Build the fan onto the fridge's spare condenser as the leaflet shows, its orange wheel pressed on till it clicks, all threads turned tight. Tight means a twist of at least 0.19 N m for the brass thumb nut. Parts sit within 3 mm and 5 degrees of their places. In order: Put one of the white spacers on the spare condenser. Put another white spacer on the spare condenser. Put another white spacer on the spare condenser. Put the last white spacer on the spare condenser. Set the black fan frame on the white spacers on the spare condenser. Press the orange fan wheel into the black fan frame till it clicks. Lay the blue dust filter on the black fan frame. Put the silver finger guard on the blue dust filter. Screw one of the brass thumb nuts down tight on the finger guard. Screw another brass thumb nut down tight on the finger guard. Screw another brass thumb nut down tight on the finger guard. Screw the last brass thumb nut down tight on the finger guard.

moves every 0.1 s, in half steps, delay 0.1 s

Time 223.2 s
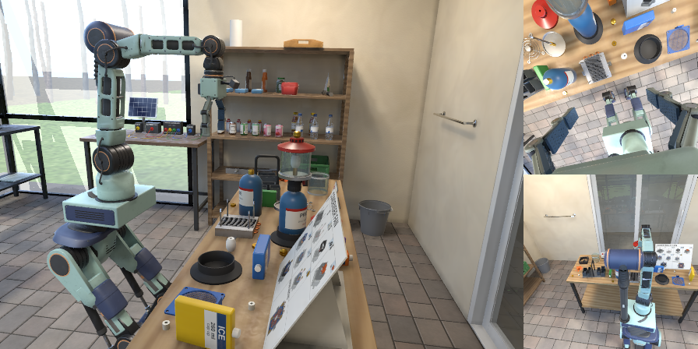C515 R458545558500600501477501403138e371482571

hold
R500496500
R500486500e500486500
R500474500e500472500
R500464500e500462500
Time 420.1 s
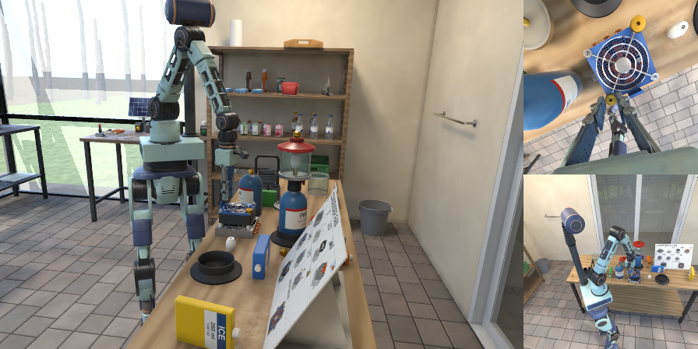C515 R468608586501600500455501411024e429465615

R498500502500610500500e532500536
R498500502500610500500
R498500502500612500500
R498500502500608500500
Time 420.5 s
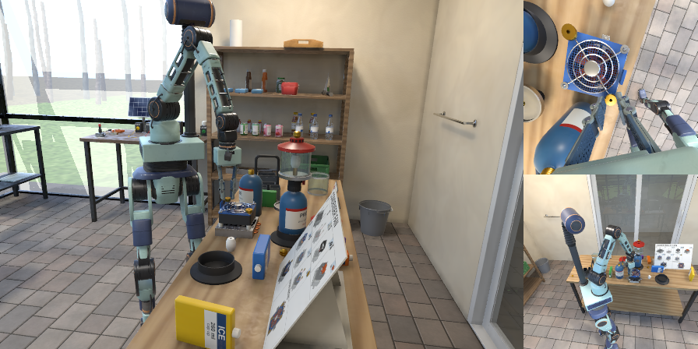C515 R467608585501600500403501475024e435465622

R498498502500610500500
R498498502500610500500
R498498502500610500500
R500498502500610500500
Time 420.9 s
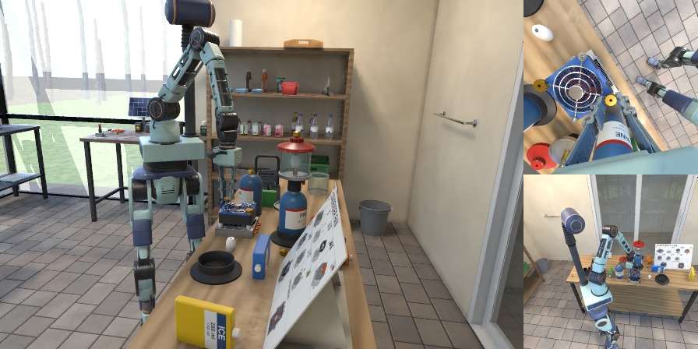C515 R467608585500600500416500554024e441466628

R500498502500612500500
R500498502500610500500
R500498502500610500500
R500498502500610500500
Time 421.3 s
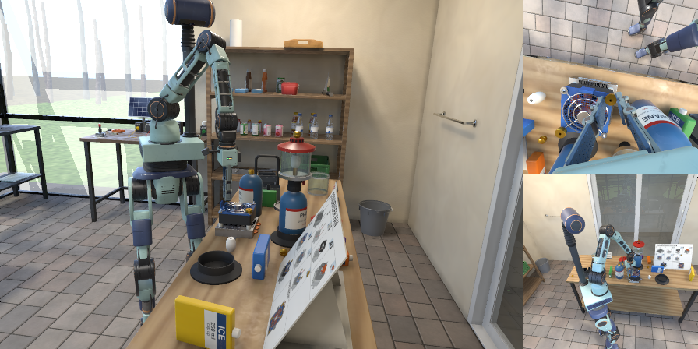C515 R467608586501600500484500599024e447468635

R500498502500608502500
R500498500500602502500
R500498500500562500500
R500498500500522500500
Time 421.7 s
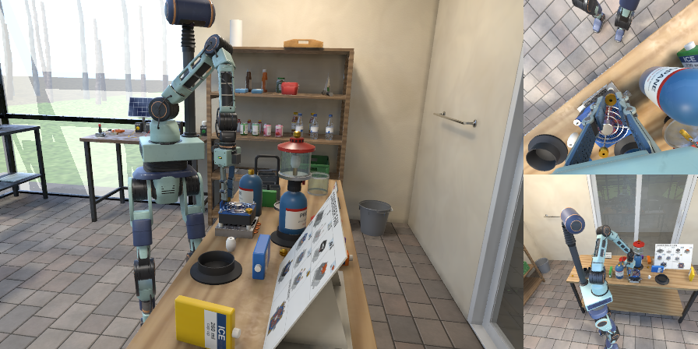C515 R467608586500600500560500580024e454472641

hold
hold
R500498500500454500510
R500498500500408500500
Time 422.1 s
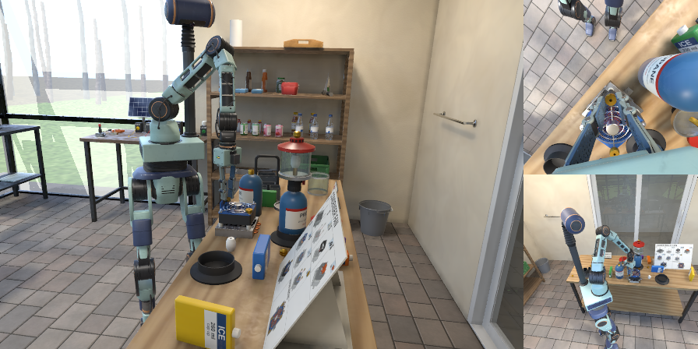C515 R467608586500600500568500573024e454472642

R498500500500392500500
R500500500500390500500
R500500500500390500500
R500500500500388500500
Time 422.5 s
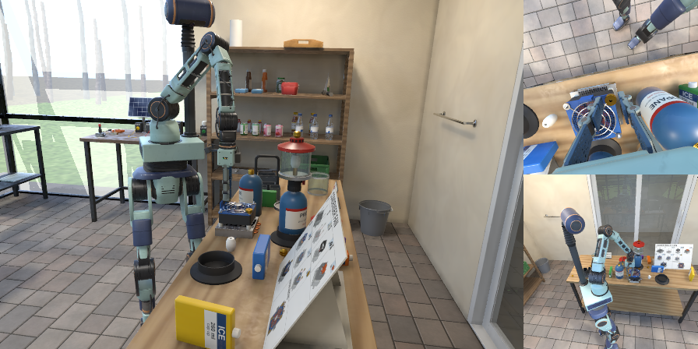C515 R467608586500600500500500600035e448469636

R500500500500390500500
R500500500500390500500
R500500500502390500500
R500500500502404500478
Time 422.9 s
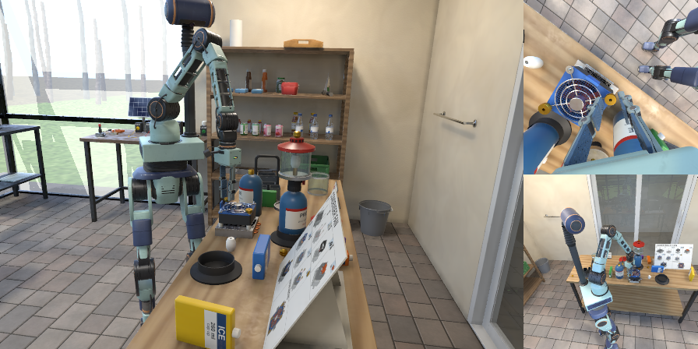C515 R467608586500600499426500567035e442466630

R500500500500482500500
R500500500500564500500
R500500502500604500500
R498500502500612500500
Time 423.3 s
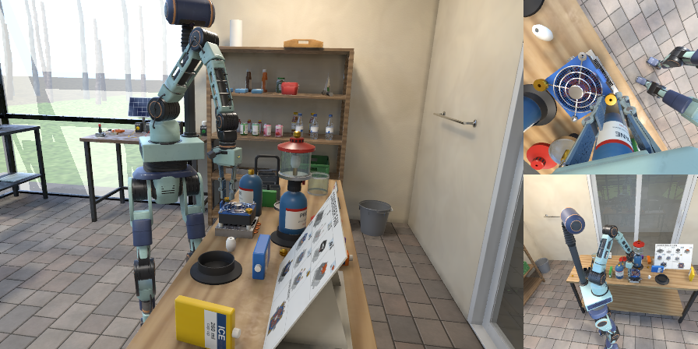C515 R467608586500600500416500554025e441466628

R498500502500610500500
R498500502500606500500
R500500500500458500500
hold
